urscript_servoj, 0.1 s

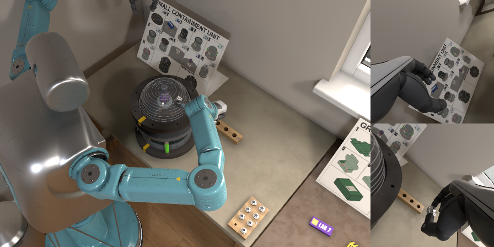R joints 119 50 -107 116 65 -62 65, 548 -190 954, 0 0 -100, 99 16 0, 8, tips 18 30 106, 18 63 108, 6 43 68. L joints 129 56 -93 90 94 -75 19, 580 299 1122, 0 0 -100, -96 29 0, 49, tips 16 -15 124, 21 -79 125, 4 -79 125. Torso joints 229. Base. Camera 9 -752 2050, 34 46 -82, 81 -59 0
servoj([2.0743, 0.8805, -1.8713, 2.0218, 1.1343, -1.0906, 1.1289]) # right
rq_move(234) # right
set_thumb([0.018, 0.030, 0.106]) # right
set_index([0.018, 0.063, 0.108]) # right
set_middle([0.006, 0.043, 0.068]) # right
servoj([2.2506, 0.9832, -1.6154, 1.5745, 1.6417, -1.3131, 0.3348]) # left
rq_move(125) # left
set_thumb([0.016, -0.015, 0.124]) # left
set_index([0.021, -0.079, 0.125]) # left
set_middle([0.004, -0.079, 0.125]) # left
set_torso([0.229])
set_base([0.000, 0.000, 0.0000])

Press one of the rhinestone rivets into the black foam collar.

servoj([2.0848, 0.7788, -1.8361, 2.0107, 1.2044, -1.0641, 1.0659]) # right
rq_move(239) # right
set_thumb([0.017, 0.031, 0.105]) # right
set_index([0.018, 0.060, 0.107]) # right
servoj([2.2463, 0.9852, -1.6170, 1.5781, 1.6400, -1.3087, 0.3363]) # left
rq_move(124) # left
set_index([0.021, -0.078, 0.125]) # left
set_middle([0.004, -0.078, 0.125]) # left
set_torso([0.231])
set_base([0.000, 0.000, 0.0003])
